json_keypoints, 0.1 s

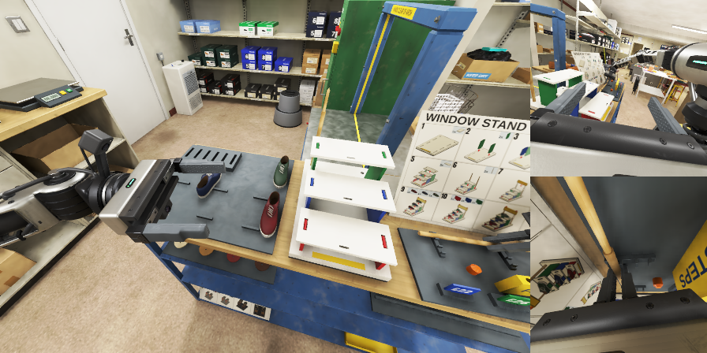R 352 -572 886, 25 54 -81, -97 19 -17, 10. L 305 84 1127, -2 -100 3, -100 2 0, 110. Base. Camera 122 1 1340, 72 0 -69, 1 -100 0
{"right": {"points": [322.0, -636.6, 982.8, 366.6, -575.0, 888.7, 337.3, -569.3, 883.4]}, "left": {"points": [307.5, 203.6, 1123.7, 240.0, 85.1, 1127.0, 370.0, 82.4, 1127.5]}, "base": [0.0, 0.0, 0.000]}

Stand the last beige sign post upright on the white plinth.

{"right": {"points": [322.0, -635.6, 995.4, 361.6, -573.9, 899.9, 342.3, -570.2, 896.4]}, "left": {"points": [307.5, 203.6, 1123.7, 240.1, 85.0, 1127.1, 370.0, 82.3, 1127.4]}}
